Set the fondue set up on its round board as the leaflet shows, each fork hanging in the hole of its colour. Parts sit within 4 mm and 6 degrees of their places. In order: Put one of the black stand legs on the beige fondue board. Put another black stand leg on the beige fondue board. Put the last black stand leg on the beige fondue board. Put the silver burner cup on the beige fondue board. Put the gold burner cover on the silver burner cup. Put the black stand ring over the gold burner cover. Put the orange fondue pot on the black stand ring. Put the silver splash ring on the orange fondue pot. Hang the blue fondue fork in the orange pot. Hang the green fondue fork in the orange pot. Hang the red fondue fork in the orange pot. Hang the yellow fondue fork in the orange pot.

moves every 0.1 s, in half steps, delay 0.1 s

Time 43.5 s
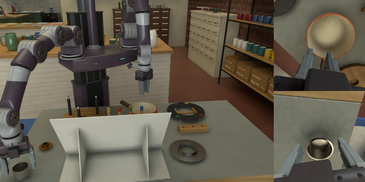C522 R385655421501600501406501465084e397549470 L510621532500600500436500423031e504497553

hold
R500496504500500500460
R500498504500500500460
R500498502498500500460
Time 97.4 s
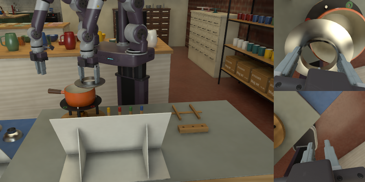C522 R358604568500600501413500550025e387488591 L438601525500600500410500544086e468484546

hold
hold
L476496498
L450498495
L438502495
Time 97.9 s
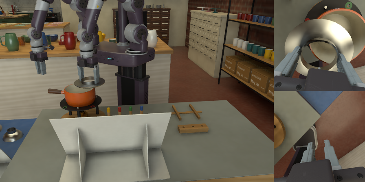C522 R358604568500600501413500550025e387488591 L436601525500600500410500544086e467485546

L440506495
L462514496
L486522500
L500526500
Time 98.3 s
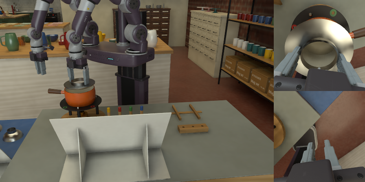C522 R358604568500600501413500550025e387488591 L424603523501600500410500544086e459489544

L504526502
L502516500
L502504500
hold
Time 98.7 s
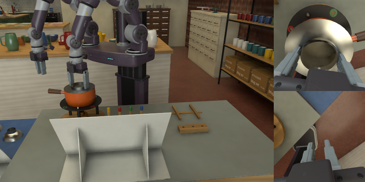C522 R358604568500600501413500550025e387488592 L424608523500600500410499544086e457492543

hold
L504498500498500498510
hold
L502500502
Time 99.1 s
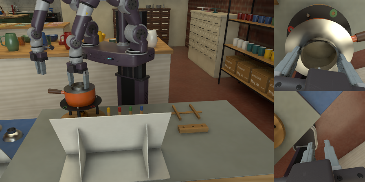C522 R358604568500600501413500550025e387488591 L424608523500600500410500544094e457492543

hold
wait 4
L504498500
hold
L504498500
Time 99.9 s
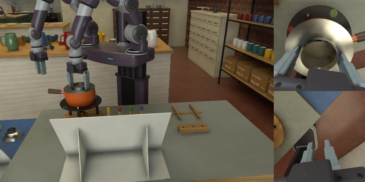C522 R358604568500600501413500550025e387488591 L424608523500600499410501544094e456492543

hold
hold
L502472500
L508446498
L534442484500492500500
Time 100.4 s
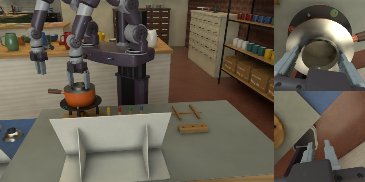C522 R358604568500600501413500550025e387488591 L424606523500600499410501544094e458491544

L562454467502486500500
L581476455502482500500
L593498449500478500460
L597508447500478498460
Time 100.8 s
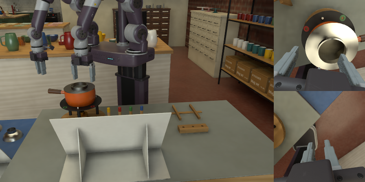C522 R358604568500600501413500550025e387488591 L435597517499600500407499536094e468484543

L597510449500478498460
L597510449498478498480
L597510449498478498500
L597510449498478498500
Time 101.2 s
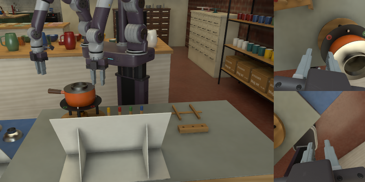C522 R358604568500600501413500550025e387488591 L455599506499600500402499521034e478483537

L597510447498478498500
L597510447498478498500
L597510447500478496500
L597510449500478496500
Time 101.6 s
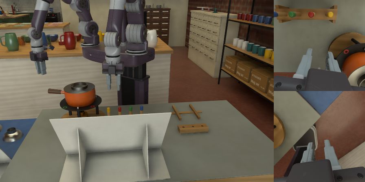C522 R358604568500600501413500550025e387488591 L475601494499600500400499505034e487485530

L597510449498478498500
L595510449498478498500
L589514451498478498500
L564528465498484498500
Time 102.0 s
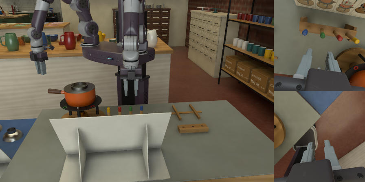C522 R358604568500600501413500550025e387488591 L495603483499600500401499489034e497488523

L534538484
L514528496
hold
hold
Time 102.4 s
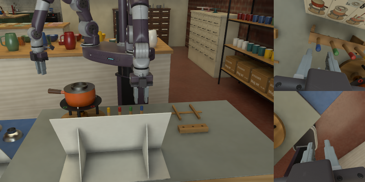C522 R358604568500600501413500550025e387488591 L504609478499600500402499482034e502494517

hold
hold
hold
L498498500
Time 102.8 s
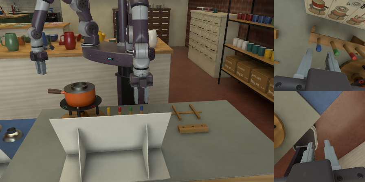C522 R358604568500600501413500550025e387488591 L505610478500600500402500482034e502494517

hold
hold
hold
L504520504500498500500
L506542504502496500500
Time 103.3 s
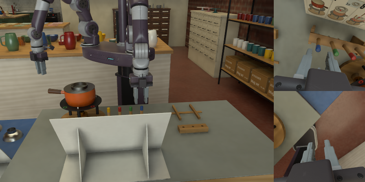C522 R358604568500600501413500550025e387488591 L504610478500600500402500482034e502494517

L506556504
L502558502
L500554504
L500544502
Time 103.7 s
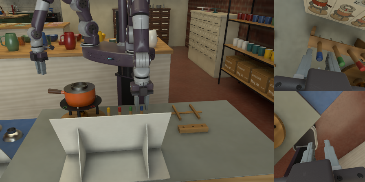C522 R358604568500600501413500550025e387488591 L505621478500600501402500480034e503502511

L500526502
hold
hold
L500496504498500498466
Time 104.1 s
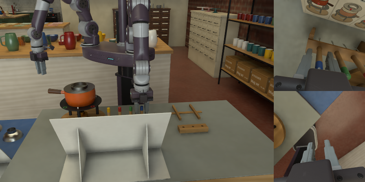C522 R358604568500600501413500550025e387488592 L505627478500600501402500480034e503507508

hold
L500498502500500500500
hold
hold
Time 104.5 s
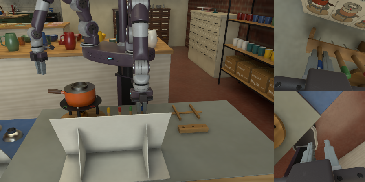C522 R358604568500600501413500550025e387488591 L505627479500600500402501480013e503506508

hold
L502470502
L502438502
L500410502
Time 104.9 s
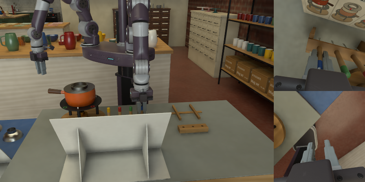C522 R358604568500600501413500550025e387488591 L505625478500600500402500480013e503505509

L498394504
L492386508
L482392514
L458412532
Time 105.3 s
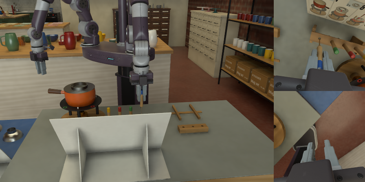C522 R358604568500600501413500550025e387488591 L505604479500600499402500480013e502490520

L433434551
L419448561502502500500
L417454567
L415456567
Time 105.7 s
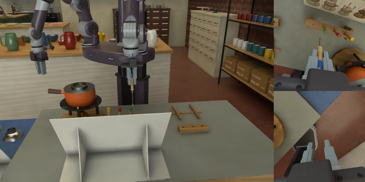C522 R358604568500600501413500550025e387488591 L492589488501600499402501481013e496480534

L415456567
L415456565502502504500
Re502500500 L415456565e489474548
L417458567502502502500
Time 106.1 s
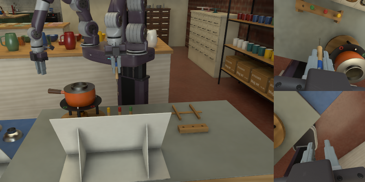C522 R358604568500600501413500550025e387488591 L474580501501600499402501481013e491474548

L417458567
L415460567
L413464567
L411474569502502502500
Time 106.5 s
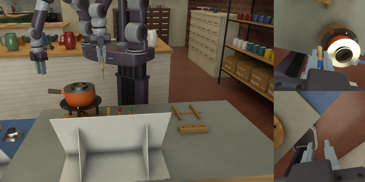C522 R358604568500600501413500550025e387488591 L458572513502600499402501482013e490470557

L411482569
L409490569
L409496571
L409500571502502504500
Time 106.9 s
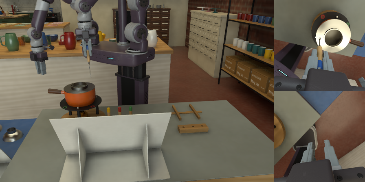C522 R358604568500600501413500550025e387488592 L439567527502600499401501483013e484470559

L413506569
L425532561
L443564547502502502500
L468590526
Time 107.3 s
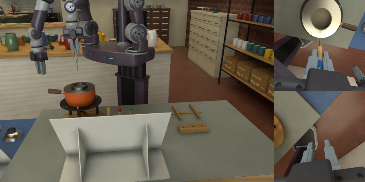C522 R358604568500600501413500550025e387488592 L418570542501600499401501484013e472474560

L490602510
L502590502
L506566502
L504534502
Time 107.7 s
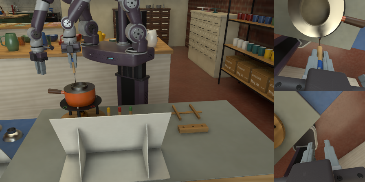C522 R358604568500600501413500550025e387488592 L413590545501600500401501485013e459482558

L504512502
hold
hold
hold
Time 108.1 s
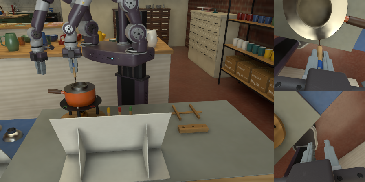C522 R358604568500600501413500550025e387488592 L414594545500600500401500485013e457484557

hold
L504498500
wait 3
L506508504
L508518508502500502500
L506524506
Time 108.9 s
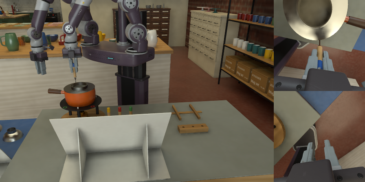C522 R358604568500600501413500550025e387488592 L414595545501600500401501485013e457484557

L504522502
L502512500
hold
L502500502
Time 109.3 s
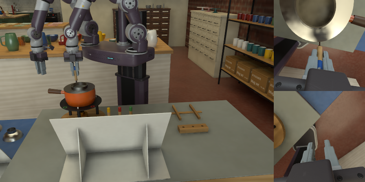C522 R358604568500600501413500550025e387488592 L414599546500600501401500485013e455486557

hold
L502502500
L502518500
L502538500
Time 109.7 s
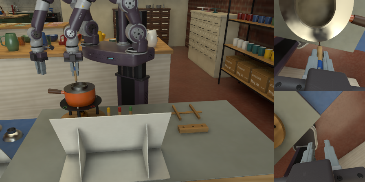C522 R358604568500600501413500550025e387488592 L414600546500600501401500485013e455487557

L502556500
L502566500
L504564502
L504556502
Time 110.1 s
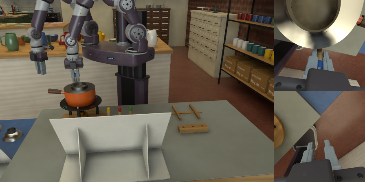C522 R358604568500600501413500550025e387488592 L414611546500600501401501485013e448494555

L502542500
L504526500500500502512
L504512500
hold
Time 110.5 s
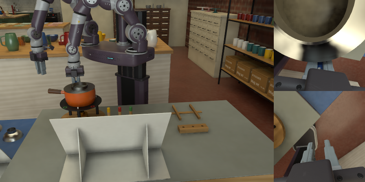C522 R358604568500600501413500550025e387488592 L414621546500600501401500485015e443501554

L502498502
hold
hold
hold
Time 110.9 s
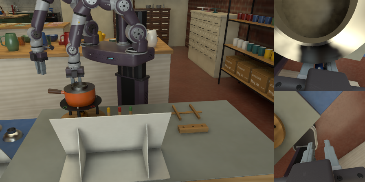C522 R358604568500600501413500550025e387488592 L414621546499600501401500485025e443501554

L502472500
L502442500
L504414498
L510402494
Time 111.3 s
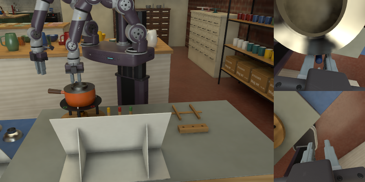C522 R358604568500600501413500550025e387488592 L414613546499600501401499485025e446497554

L532412476500506500500
L555434455500512498500
L573464437500514498500
L581488429500516498509
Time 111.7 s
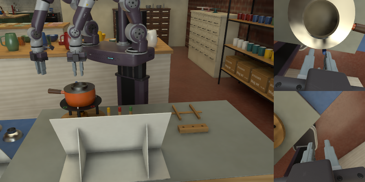C522 R358604568500600501413500550025e387488592 L422597539499600501400499490025e459484554

L587498427498516498500
L587498427498518498500
L587498429498518498500
L585500429498516498500
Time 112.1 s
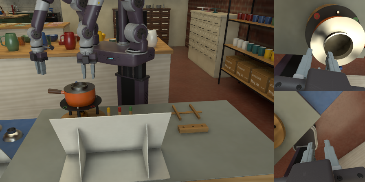C522 R358604568500600501413500550025e387488592 L440597524499600501400499503034e469481547

L585504427498516498500
L587506427498518496500
L587508427498518496500
L585512427498518498500
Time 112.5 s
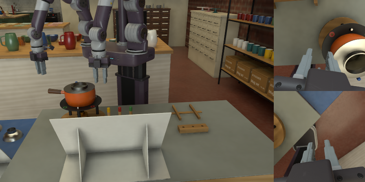C522 R358604568500600501413500550025e387488592 L457598509499600501401499515034e478481539

L585514427498516498500
L585516429498516498500
L585514429496518498500
L583514427496518498500
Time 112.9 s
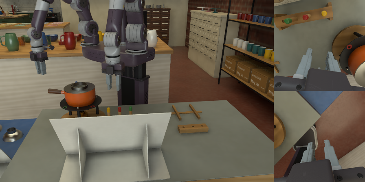C522 R358604568500600501413500550025e387488592 L475601493499600501404499527034e485484529

L583516429498516498500
L579522433498516498500
L557532453498512498500
L530540476
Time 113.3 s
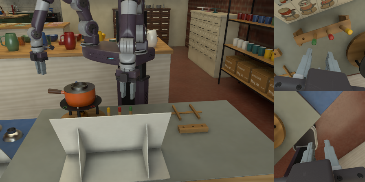C522 R358604568500600501413500550025e387488592 L491605479499600501408499539034e494490519

L512528492
hold
hold
hold
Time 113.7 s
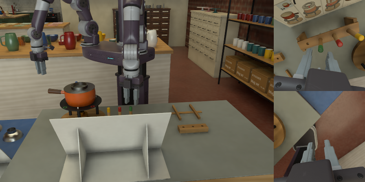C522 R358604568500600501413500550025e387488592 L494610477500600501408500540034e496494514

hold
hold
L498498502
hold
hold
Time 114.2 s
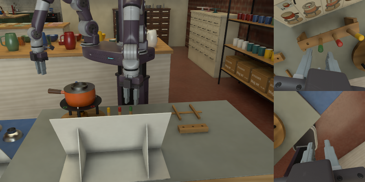C522 R358604568500600501413500550025e387488592 L494610477500600500408500540034e496494515

hold
L500520502
L500542504
L500554504500502500500
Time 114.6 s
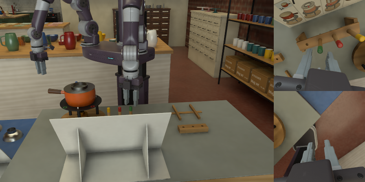C522 R358604568500600501413500550025e387488592 L494613477500600500408500540034e496495514

L500556502
L500552502
L500544504
L500526502
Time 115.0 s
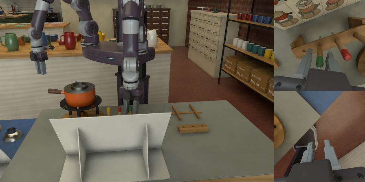C522 R358604568500600501413500550025e387488592 L493625477500600501408500540034e495504508

hold
hold
L500496502498500500466
L500498502
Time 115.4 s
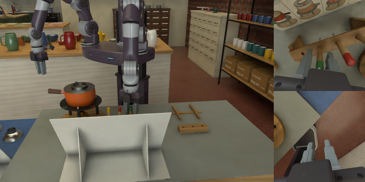C522 R358604568500600501413500550025e387488592 L493627477500600500408500540034e495507506

hold
hold
hold
hold
L500472502
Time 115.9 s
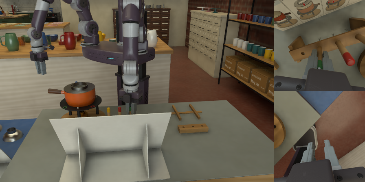C522 R358604568500600501413500550025e387488592 L493627477500600500408500540013e495506507

L500440502
L500412502
L500396504
L496390508502506500500
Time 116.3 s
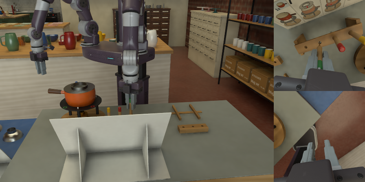C522 R358604568500600501413500550025e387488592 L493614477500600499409500540013e495498512

L490394512502514500500
L476414526502534500500
L463438542502554500500
L455458551502564500500
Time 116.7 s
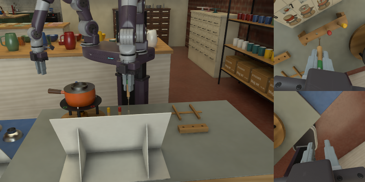C522 R358604568500600501413500550025e387488592 L490594481500600499417501556013e495484525

L453466553502566500500
L451468551502566500500
L451470547502566502500
L449470543502566502500
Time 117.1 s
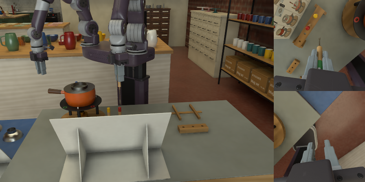C522 R358604568500600501413500550025e387488592 L479587491501600499452501588013e491478535

L446470541502566502500
L442468539502566500500
L442470537500566500500
L440470533500566502500
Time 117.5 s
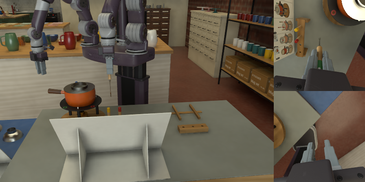C522 R358604568500600501413500550025e387488592 L467580499501600500498500600013e488475543

L438470531502566502500
L438468527502566502500
L438470523502566502500
L436472519502566502500
